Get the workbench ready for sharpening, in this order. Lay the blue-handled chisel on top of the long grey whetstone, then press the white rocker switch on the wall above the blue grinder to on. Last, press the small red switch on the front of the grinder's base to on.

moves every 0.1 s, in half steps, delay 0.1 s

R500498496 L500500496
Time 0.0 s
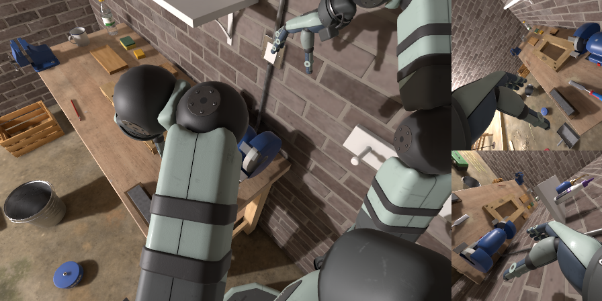C554 R541577368500600500436500577081t513490603i518589604m503590605r489590602e573561297 L470586316500600500564500423081t513510603i518411604m503411605r489410602e491564237

L501512498500504500500t500497501i500503501m500504500r500504500
L504530505500512500500t500493501i500507501m500507500r500507500
L507552511500522500500t500490501i500510501m500510500r500510500e444496474
L511572516500530500500t500494500i500505500m500505500r500505500e427504478
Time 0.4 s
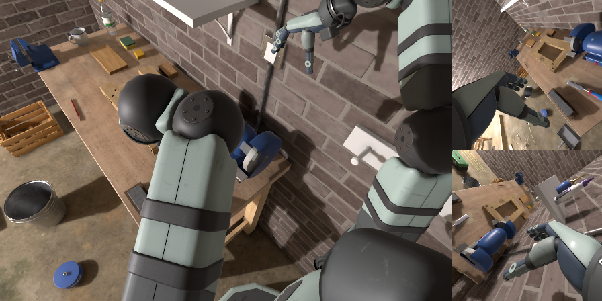C554 R541577368500600500436500577081t513490603i518589604m503590605r489590602e573561297 L470590317500600500560500420078t513506604i518416606m503415605r490415602e488564235

L515584518501534498500t500496500i500504500m500505500r500505500e417516491
L516588521503536499500t500495501i500503500m500502500r500503500e420524502
L516590524503536499500t500482501i500510501m500506500e429530509
L518588525500536500500t500499500i500499500m500501500
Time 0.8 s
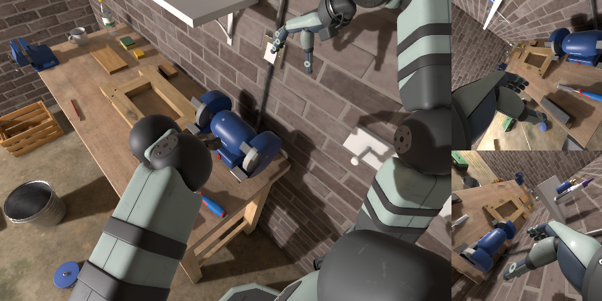C554 R540577368500600500436500577081t513490603i518589604m503590605r489590602e573561297 L473609322500600500538500407065t513499605i518422606m503421605r490421602e472566233

L517588522500538500500t500491500i500504500m500503500
R500498496 L517590522500538500500t500508499i500496499m500499500
L516590521501536498500
L516590521501536498500
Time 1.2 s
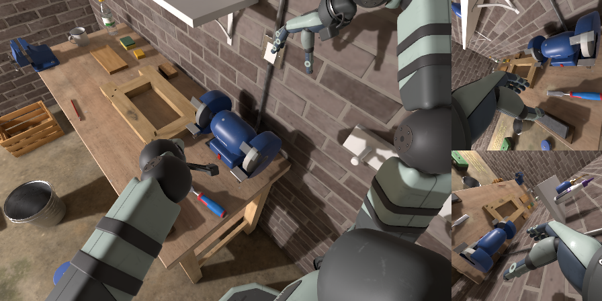C554 R541577368500600500436500577081t513490603i518589604m503590605r489590602e574561297 L477630328500600500508500400060t513495605i518424605m503423605r490422602e459575238

L515590523500536500500i500499500
L515590523500536500500
L516590521502536501500
L516590521500536500500
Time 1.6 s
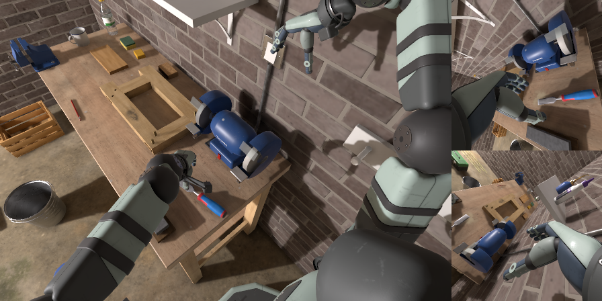C554 R541577368500600500436500577081t513490603i518589604m503590605r489590602e574561297 L480650334500600500481500402064t513499605i518422605m503423605r490422602e453584245

L516588521500536500500
L514588520501536498500
L512590519501536498500
L513590517500536500500
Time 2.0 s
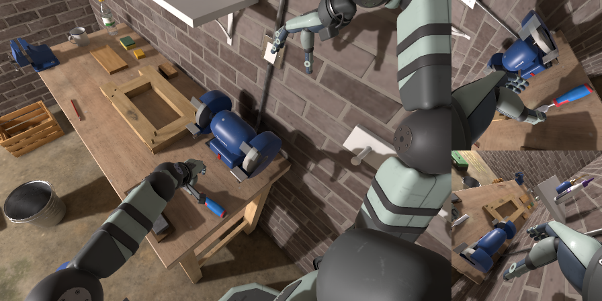C554 R541577368500600500436500577081t513490603i518589604m503590605r489590602e574561297 L483667338500600499459500409064t513499605i518422605m503423605r490422602e451593252

L512584514502536501500
L511580513502534501500
L508566510501528498500
L506548506501520498500
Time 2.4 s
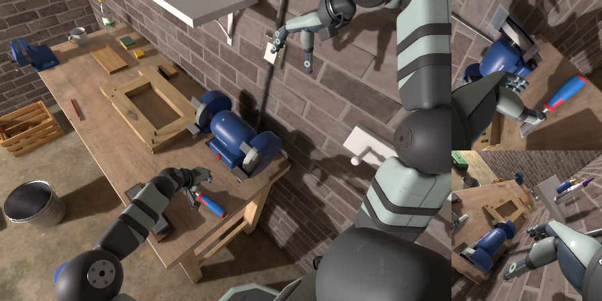C554 R541577368500600500436500577081t513490603i518589604m503590605r489590602e574561297 L486685342500600500437500422064t513499605i518422605m503423605r490422602e452605261

L502526501500512500500
hold
L500500496
hold
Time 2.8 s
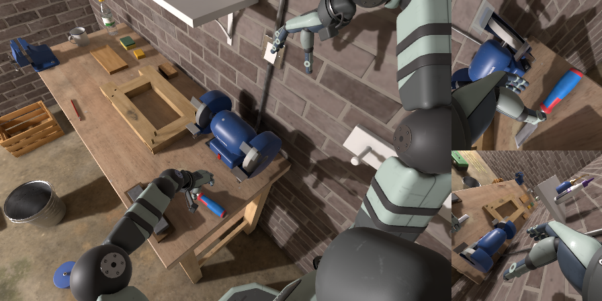C554 R541577368500600500436500577081t513490603i518589604m503590605r489590602e574561297 L486690343500600500431500428064t513499605i518422605m503423605r490422602e453610264

hold
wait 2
L500496496
hold
hold
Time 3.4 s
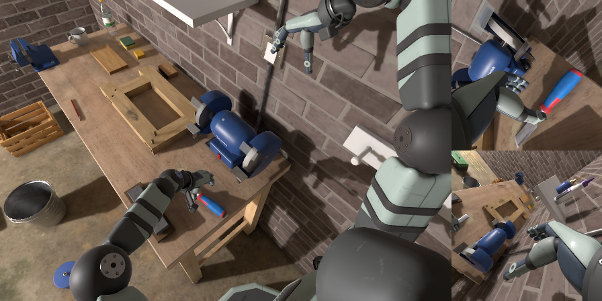C554 R541577368500600500436500577081t513490603i518589604m503590605r489590602e574561297 L486690343500600500431500427064t513499605i518422605m503423605r490422602e453610264

hold
L499524497t500498500i500502500m500502500r500502500
L499550497502500501500t500496500i500505500m500505500r500505500
L502566497t500496500r500505500e496550511
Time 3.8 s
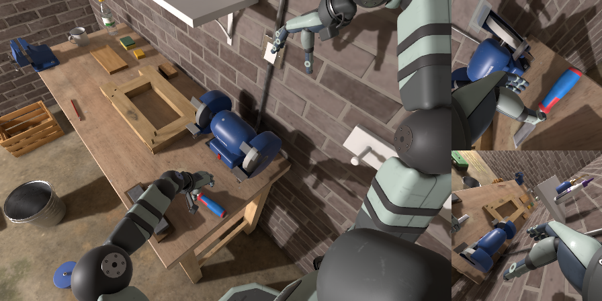C554 R541577368500600500436500577081t513490603i518589604m503590605r489590602e574561297 L486693342500600500431500427063t513498605i518423605m503423605r490422602e453611264

L501568498t500496500i500505500m500505500r500505500
L499554497t500496500i500505500m500505500r500505500
L500536496t500496500i500505500m500505500r500505500
L500516496t500496500i500505500m500505500r500505500
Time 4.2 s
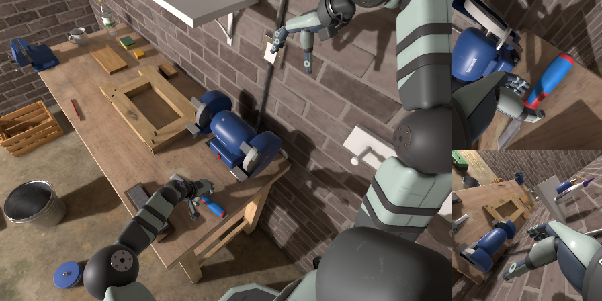C554 R540577368500600500436500577081t513490603i518589604m503590605r489590602e573560297 L486706343500600500431500427052t513493605i518430605m504430605r490429602e453621267

Lt500496500i500505500m500505500r500505500
Lt500496500i500505500m500505500r500505500
Lt500496500i500505500m500505500r500505500
Lt500496500i500505500m500505500r500505500
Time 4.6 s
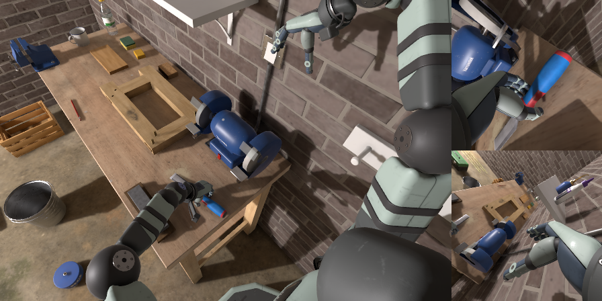C554 R541577368500600500436500577081t513490603i518589604m503590605r489590602e573560297 L486707342500600500431500427040t513488605i518436605m504436605r490435602e453622267

Lt500496500i500505500m500505500r500505500
Lt500496500i500505500m500505500r500505500
Lt500495500i500505500m500505500r500505500
Lt500495500i500505500m500505500r500505500
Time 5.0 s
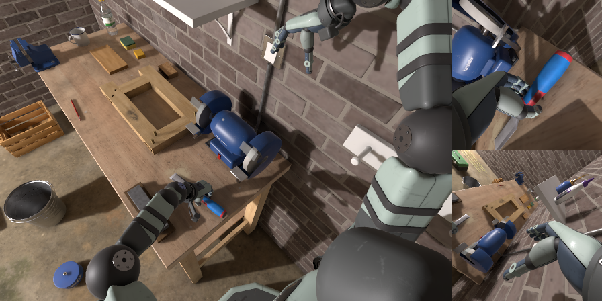C554 R541577368500600500436500577081t513490603i518589604m503590605r489590602e573560297 L486707343500600500431500427030t513484605i518442605m504442605r490441602e453622267

Lt500495500i500499500m500505500r500505500
Lt500498500i500501500m500501500r500506500
Lt501486497i500508498m500503498
L499500497t502474492i500515496m500507497r500504499
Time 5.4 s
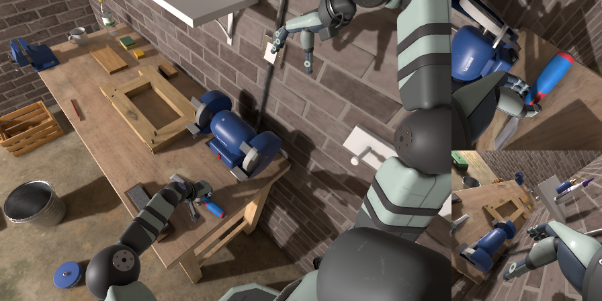C554 R541577368500600500436500577081t513490603i518589604m503590605r489590602e573560297 L486707343500600500431500427028t513483605i518442606m504444606r490446603e453622267

Lt503467487i499518493m500509496r500505498
Lr500506498
Lt502467487i499519493m500510496r501505498
Lt502468487i500520493
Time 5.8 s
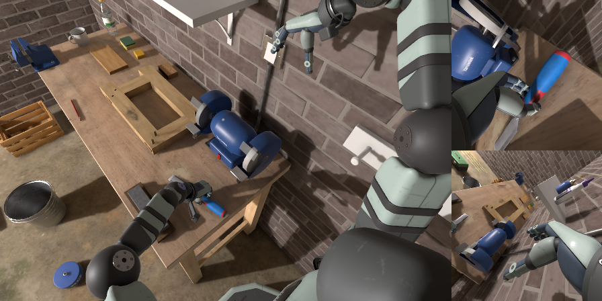C554 R541577368500600500436500577081t513490603i518589604m503590605r489590602e573560297 L486707343500600500431500427024t514480604i517443605m503445605r489447602e453622267

hold
L500496496
L494486490504500505500
L486474485508500507500
L469466475506502506500
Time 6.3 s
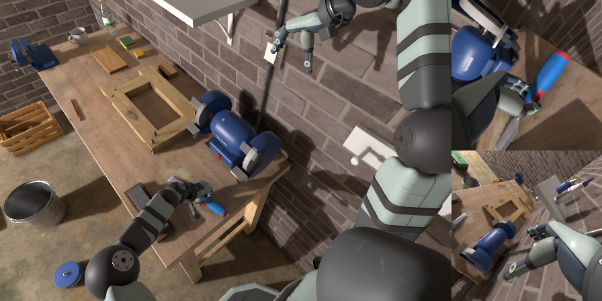C554 R541577369500600500436500577081t513490603i518589604m503590605r489590602e573560297 L485706342498600502431500427024t514480604i517443605m503445605r490447602e451619266

L450462466t500468487
L434454466502504501500
L428446469502506501500
L421444472501508503500
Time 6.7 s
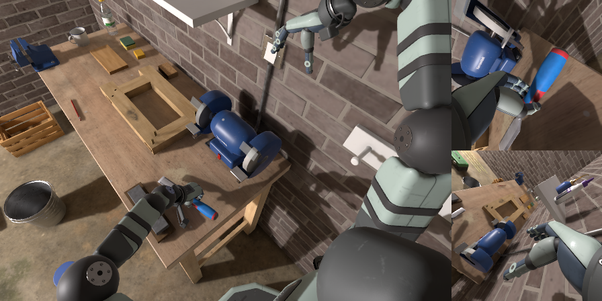C554 R541577368500600500436500577081t513490603i518589604m503590605r489590602e573560297 L474698336496600504430500429024t514480604i517443605m503445605r490446602e444611257

L417450472501510503500
L412462472502512501500
L410476468502514501500
L412494469502514504500
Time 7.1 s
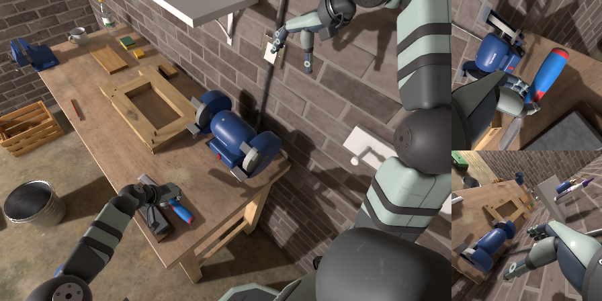C554 R541577368500600500436500577081t513490603i518589604m503590605r489590602e573560297 L459689331495600505425500434024t514480604i517443605m503445605r490446602e440607251

L423510473502514504500t499469487
L450522482501510503500
L476526490
L495518497502502501500
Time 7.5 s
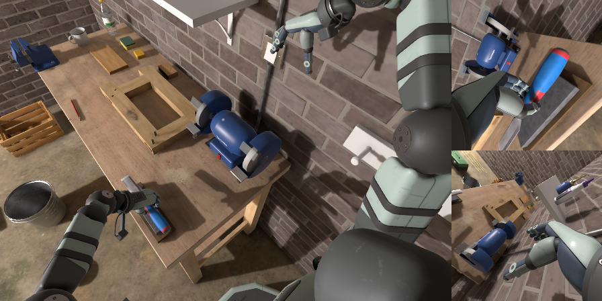C554 R540577368500600500436500577081t513490603i518589604m503590605r489590602e573560297 L443691326494600507419499441024t513481604i517444605m503445605r490446602e437610248

hold
L502496497
hold
L499498497
